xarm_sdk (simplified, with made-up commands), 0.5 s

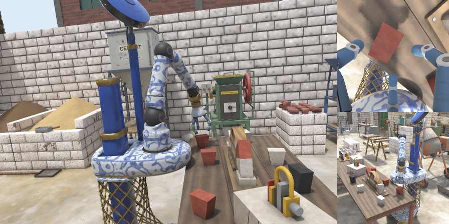R 285 283 121, 13 4 -99, 32 -95 1, 83, tips 0 -62 146, 38 22 146, -37 22 147. Base. Camera 315 -1155 524, -15 97 -19, 99 14 -8
arm.set_servo_cartesian([284.6, 283.2, 120.7, 179.6, -7.7, 18.7])
arm.set_gripper_position(496)
arm.move_thumb(0.0, -61.7, 146.2)
arm.move_index(37.8, 21.8, 146.2)
arm.move_middle(-37.3, 21.5, 146.8)
base.move(0.0, 0.0, 0.0)

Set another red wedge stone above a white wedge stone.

arm.set_servo_cartesian([289.8, 283.2, 96.4, 179.7, -7.8, 18.8])
arm.set_gripper_position(498)
arm.move_thumb(0.0, -62.3, 146.3)
arm.move_index(37.8, 21.7, 146.2)
arm.move_middle(-37.2, 21.4, 146.8)
base.move(0.1, 0.2, 0.0)
